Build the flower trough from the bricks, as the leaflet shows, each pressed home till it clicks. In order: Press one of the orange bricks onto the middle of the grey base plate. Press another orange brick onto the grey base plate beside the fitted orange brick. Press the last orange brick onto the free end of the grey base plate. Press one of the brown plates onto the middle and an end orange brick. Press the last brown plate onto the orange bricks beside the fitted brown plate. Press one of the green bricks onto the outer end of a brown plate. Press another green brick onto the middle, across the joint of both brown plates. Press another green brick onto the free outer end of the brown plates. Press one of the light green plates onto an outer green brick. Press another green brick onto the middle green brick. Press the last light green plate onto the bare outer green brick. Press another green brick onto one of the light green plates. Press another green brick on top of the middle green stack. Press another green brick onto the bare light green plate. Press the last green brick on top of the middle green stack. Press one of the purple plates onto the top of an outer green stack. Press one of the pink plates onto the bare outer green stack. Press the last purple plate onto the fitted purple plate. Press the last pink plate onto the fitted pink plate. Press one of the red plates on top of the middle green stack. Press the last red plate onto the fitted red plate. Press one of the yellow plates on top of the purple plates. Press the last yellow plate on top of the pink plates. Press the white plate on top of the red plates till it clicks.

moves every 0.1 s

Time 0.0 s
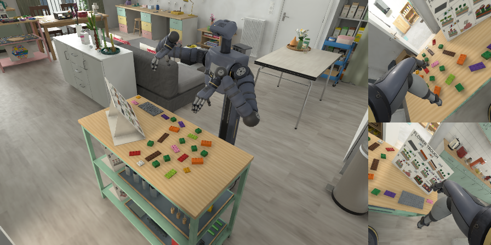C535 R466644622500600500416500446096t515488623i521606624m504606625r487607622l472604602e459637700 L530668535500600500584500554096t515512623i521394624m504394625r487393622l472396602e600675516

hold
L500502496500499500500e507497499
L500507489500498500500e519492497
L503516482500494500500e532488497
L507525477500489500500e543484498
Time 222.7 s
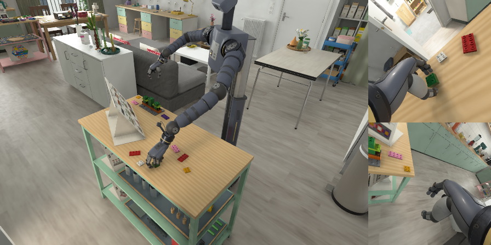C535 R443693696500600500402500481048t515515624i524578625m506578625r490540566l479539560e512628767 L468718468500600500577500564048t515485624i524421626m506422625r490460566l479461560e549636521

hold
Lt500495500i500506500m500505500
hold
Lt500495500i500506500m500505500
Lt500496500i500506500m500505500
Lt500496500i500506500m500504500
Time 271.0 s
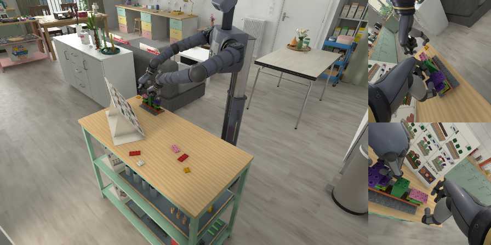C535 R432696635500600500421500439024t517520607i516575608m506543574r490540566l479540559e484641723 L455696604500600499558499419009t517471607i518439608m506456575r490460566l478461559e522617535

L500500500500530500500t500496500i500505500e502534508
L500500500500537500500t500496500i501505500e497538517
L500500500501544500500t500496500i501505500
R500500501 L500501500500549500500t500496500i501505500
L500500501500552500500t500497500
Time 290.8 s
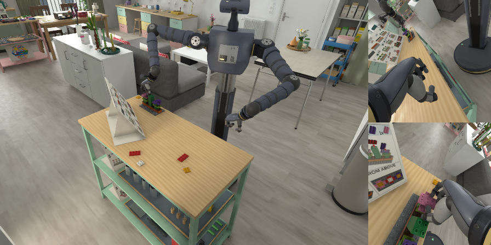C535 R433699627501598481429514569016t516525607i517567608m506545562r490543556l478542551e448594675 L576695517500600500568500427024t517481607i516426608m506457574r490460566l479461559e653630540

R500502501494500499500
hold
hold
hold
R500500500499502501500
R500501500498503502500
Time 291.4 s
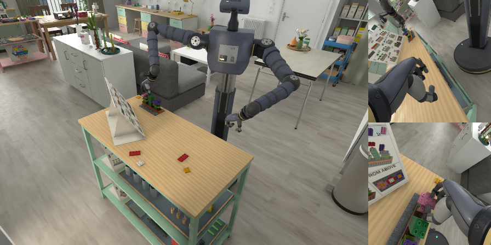C535 R433700627501597475430518569016t516525607i517567608m506545562r490543556l478542551e449591676 L576695517500600500568500427024t517481607i516426608m506457574r490460566l479461559e653630540

R500503500
R500503500
R500502500
hold
hold
Rt501506498i501494498
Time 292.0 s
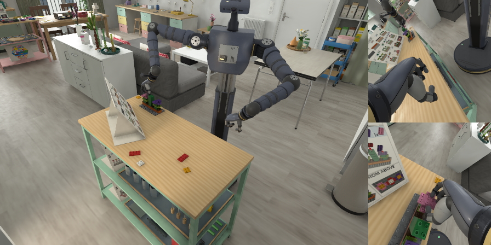C535 R433701627499597474431518570016t516525607i517567608m506545562r490543556l478542551e449592676 L577695517500600500568500427024t517481607i516426608m506457574r490460566l479461559e653630540

R500500500t500501500i500499500
R500498500t500498500i500502500
R500496500t499497500i499503500
R500494500t499496500i499504500
R500492500t500498500i500503500m500499505r500498504l501498503
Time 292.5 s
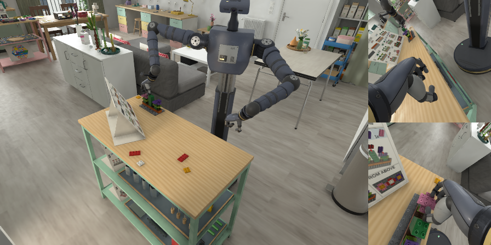C535 R433699627499597474431518570020t516522607i517570608m506545562r490543556l478542551e449591676 L576695517500600500568500427024t517481607i516426608m506457574r490460566l479461559e653630540

Rm500498507r500499503l500499503
R500498500m500498507r500498507l500499504
Rm500500506r500500504l500499502
Rm500500505r500500504l500500502
R500499500501500500500t501505500i500495500r500499504l501499504
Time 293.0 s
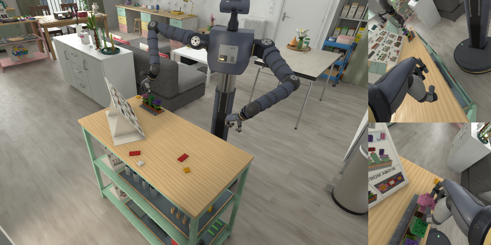C535 R433698627499597474431518570021t516522607i517572608m506543573r490541563l478540556e449590676 L576695517500600500568500427024t517481607i516426608m506457574r490460566l479461559e653630540

R501497499507499500500
R502495498513499499500i501495500
R502495497516499499500t500502500i501495500
R502497497516495500500i501495500
R501499498510477501500t500502500i500495500
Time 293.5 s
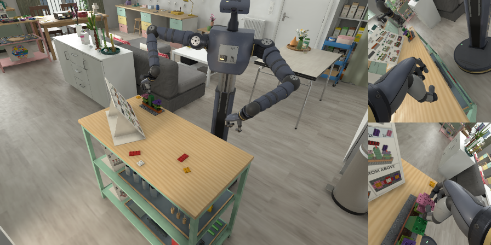C535 R434696627500600496428503570011t517527607i518564608m506543574r490540566l479539559e447598673 L576695517500600500568500427024t517481607i516426608m506457574r490460566l479461559e653630540

R500500500504458501500t500503500i500495500
R501499501501449500500t500504500i500495500
R501499501499447500500t501504499i501494499
R501499500499446500500t501504499i501494499
R501499499499446500500t500504500i501495500
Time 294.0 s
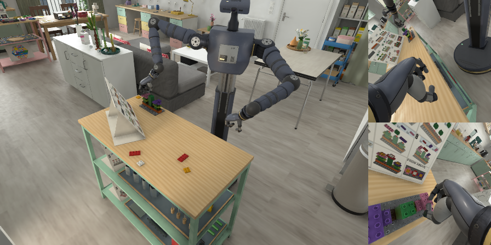C535 R434696627500600500401500488002t518533606i519555608m506543574r490540566l479539559e451583676 L577694517500600500568500427024t517481607i516426608m506457574r490460566l479461559e653630540

R501500499499447499500t500503500i501496500
R501500501500450499500t500503500i500497500
R502500503500468499500t500504500
Rt500504500
R500500501500499500500t500505500
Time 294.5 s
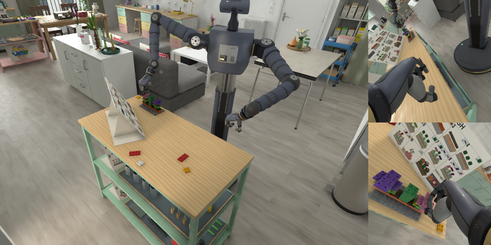C535 R434696627501600500431501428000t518538607i519551608m507543574r490540566l479539559e455577680 L576694517500600500568500427024t517481607i516426608m506457574r490460566l479461559e653630540

Rt500505500
R500500500500500500500t500501499i500498499
Rt500504497i501495497m500500499r500500499l500500499
Rt501508494i502491494m500500497r500500497l500500497
R500500500t501511493i502490493m500500497
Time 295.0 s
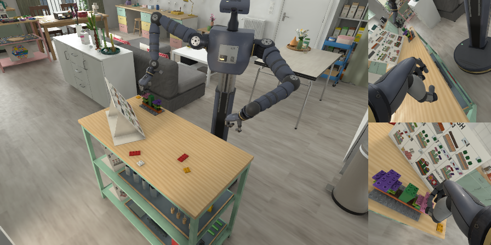C535 R434696627500600500431501428000t517540606i519551608m507543573r490540566l479539559e455577680 L576695517500600500568500427024t517481607i516426608m506457574r490460566l479461559e653630540

R498506498t502511494m500500497r500500497l501501497
R497512498m500500497r500500497l501501498
R498513499m500500497r500500497l501501498
R499510500m500500497r500500497l500500498
R500510501m500500497r500500497l500500498
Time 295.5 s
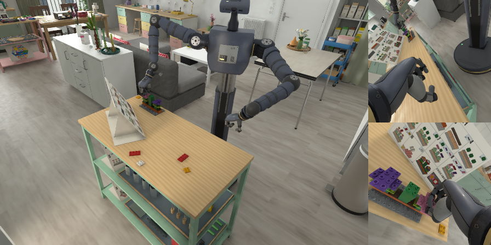C535 R433700626500600500431500428000t518541606i520550607m507543568r490540561l479540554e453581680 L576695517500600500568500427024t517481607i516426608m506457574r490460566l479461559e653630540

R501514501500500500500m500500497l500500498
R501517501m500500497r500501498l500501498
R501519501t501510495m500501498
R502519501m500501498r500501499
R502518502i501491497m500501499r500501499l500501499
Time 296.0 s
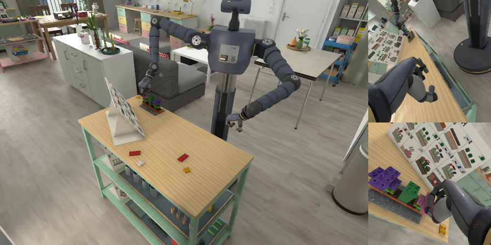C535 R433701626498600498430497428000t518540604i520550605m507544564r490541557l478541552e452583680 L577694517499600500568500427024t517481607i516426608m506457574r490460566l479461559e653630540

R502513501m500501499
R501507501r499501499
R501501501r499501499
R501496501r499501499
R500494500i502491495r500501499
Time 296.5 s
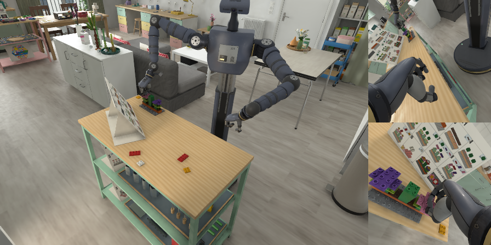C535 R433700626500600499431500428000t517540606i520550607m507545563r490542556l478542551e453581680 L576695517500600500568500427024t517481607i516426608m506457574r490460566l479461559e653630540

R501493500
Rr500501500
hold
R499500500
hold
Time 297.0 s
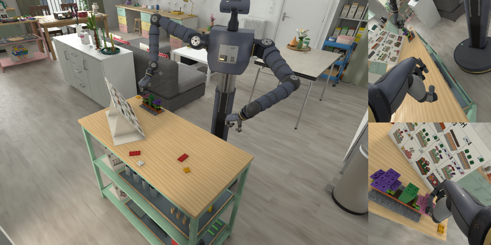C535 R433698626500600500431500428000t517540606i519550607m507545563r490543556l478542551e454579680 L577694517500600500568500427024t517481607i516426608m506457574r490460566l479461559e653630540

hold
hold
R501496500t501508495i501494495m500500501l500499501 L495500507
R499492500t500498499i499506499m500498503r500498503l501498502 L488499514500501500500
R494490501500503500500t499487500i497519501m500498509r500497506l500499505 L479500523500503500500
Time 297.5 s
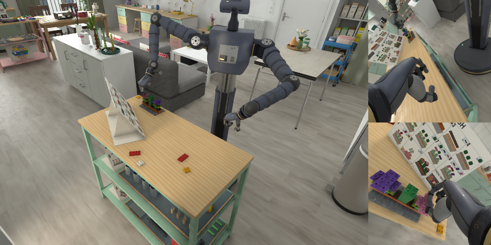C535 R433696626500600500431500428000t517541605i522551606m507545564r490542557l478541552e454578680 L574694520500600500568500426024t517481607i516426608m506457574r490460566l479461559e652630540

R489490501500507500500t499480502i495521501m500501508r500498509l500498505 L472501531500504500500
R486488501500511500500i496517501m500500506 L466503537500504500500
R485488500500514500500t500490502m500500504l500500502 L463504538500504500500e476504498
R487493498500513500500t500496500l501500502 L461504538500504500500e472503498
R489499497500511500500t500498499i500501500 L461503538500503500500e470504499
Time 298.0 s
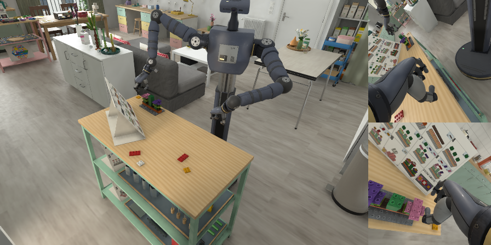C535 R427691626500600500419500441023t516520608i516574608m507543573r490540566l478540557e455573677 L558696536500600500563500422024t517481607i516426608m506457574r490460566l479461559e641632539

R492503498500508500500l501500502 L461504539500502500500e469506501
R496504499500505500500 L462505540500502501500e468507503
Rl500500501 L464505542e469507505
L467505543e470507506
L472505539e473506506
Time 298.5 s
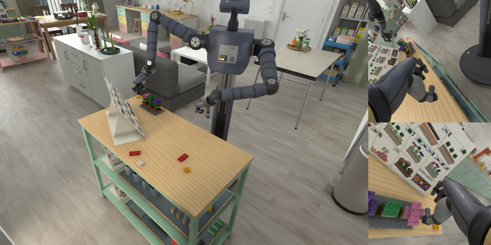C535 R424692625500600500413500450025t516519606i516574608m507544574r490540566l479539559e454574675 L535698560500600500560500420024t517481607i516426608m506457574r490460566l479461559e624636540

L477505534
R500500500 L484504524
L491504516
L496502507
hold
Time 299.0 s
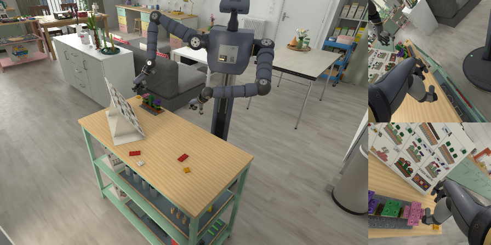C535 R424692625500600500413500450025t516519606i516574608m507544574r490540566l478539559e454574675 L527701571500600500560500420024t517481607i516426608m506457574r490460566l479461559e616638543

hold
hold
L500500500 B500500502
B500500508
B500500518
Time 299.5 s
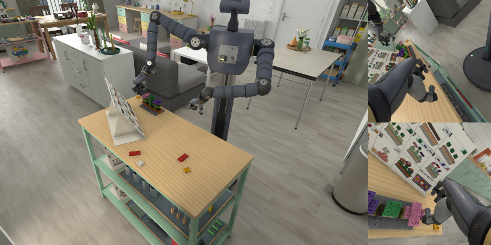C535 R424692625500600500414500450025t516519606i516574608m507544574r490540566l478539559e454574674 L527701571500600500560500420024t517481607i516426608m506457574r490460566l479461559e617638543

B500500528
R501499498 L502500499 B500500537
L502500499500499500500 B500500546
R501500499 B500500553
B500500560
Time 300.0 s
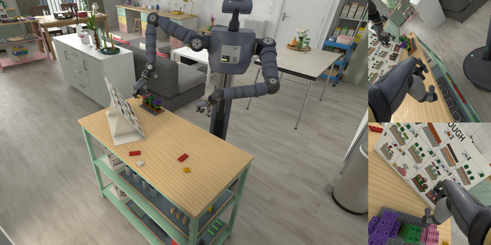C535 R430692600500600500422500437025t516519606i516574608m507544574r490540566l478539559e451574655 L540701563500600500572500431024t517481607i516426608m506457574r490460566l479461559e632638549

B500500566
R501499499 B500500571
L501500500 B500500575
B500500579
B500500581
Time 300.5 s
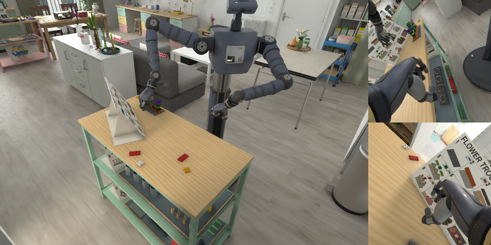C535 R449692560500600500442500419025t516519606i516574608m507544574r490540566l478539559e455574618 L565701554500600500588500453024t517481607i516426608m506457574r490460566l479461559e658638565

B500500582
B500500581
B500500580
B500500578
B500500574
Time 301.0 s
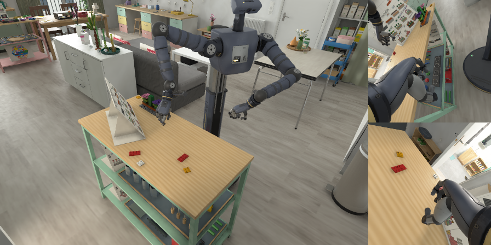C535 R482692524500600500469500405025t516519606i516574608m507544574r490540566l478539559e470574581 L594701552500600500598500481024t517481607i516426608m506457574r490460566l479461559e680638591

B500500569
B500500564
R499500501 B500500557
B500500550
B500500542
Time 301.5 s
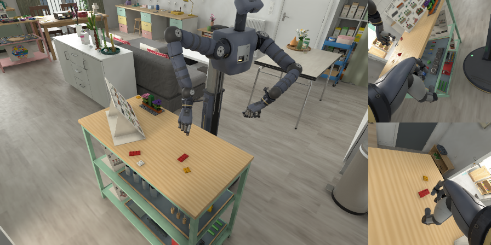C535 R511692505500600500490500401025t516519606i516574608m507544574r490540566l478539559e489574557 L615701557500600500600500503024t517481607i516426608m506457574r490460566l479461559e691638614

B500500533
R499500501 L499500500 B500500523
B500500514
R498500500
L499499500 B504500500
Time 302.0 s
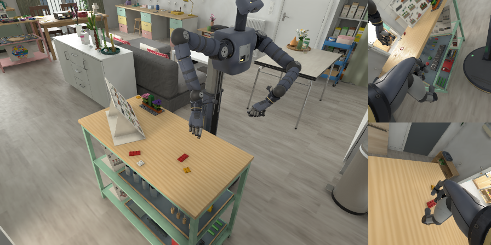C535 R525692498500600500499500400025t516519606i516574608m507544574r490540566l478539559e497574549 L623701560500600500599500512024t517481607i516426608m506457574r490460566l479461559e693638623

B510500498
B517500497
B524500495
B531500494
B537500493
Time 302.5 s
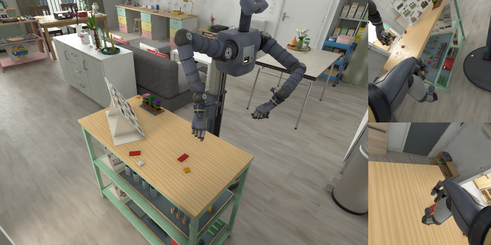C535 R530692492500600500498500400025t516519606i516574608m507544574r490540566l478539559e502574543 L629700552500600499599500511024t517481607i516426608m506457574r490460566l479461559e700638613

B543500492
B548500491
L501501499 B553499490
B558499489
B562499490
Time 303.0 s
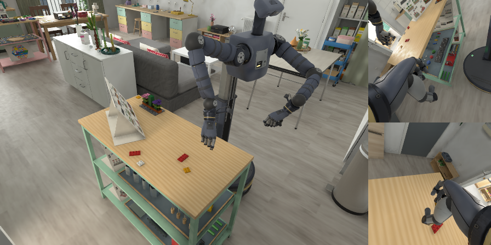C535 R542692474500600500495500400025t516519606i516574608m507544574r490540566l478539559e516574526 L643700530500600499600500507024t517481607i516426608m506457574r490460566l479461559e716638589

B565499491
B568499489
B571499489
B572499488
B573499488
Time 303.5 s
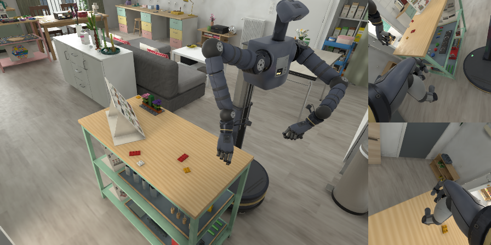C535 R559692447500600500490500400025t516519606i516574608m507544574r490540566l478539559e536574501 L663701500500600500600500503024t517481607i516426608m506457574r490460566l479461559e738638556

B573499488
B572499488
R500500501 B571499488
B570499489
B568499489
